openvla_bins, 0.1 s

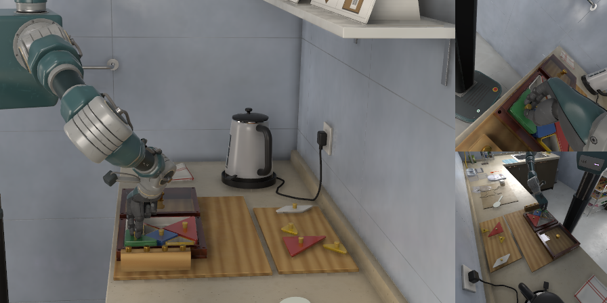R -223 196 1784, -5 96 27, -35 -27 90, 5, tips 15 35 125, 24 56 126, 5 55 125, -10 43 56, -22 42 51. Base. Camera 744, 2 -96 -27

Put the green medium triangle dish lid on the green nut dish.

128 128 128 128 128 128 0 128 128 128 128 128 128 128 128 128 128 128 128 128 128 128 128 128 128
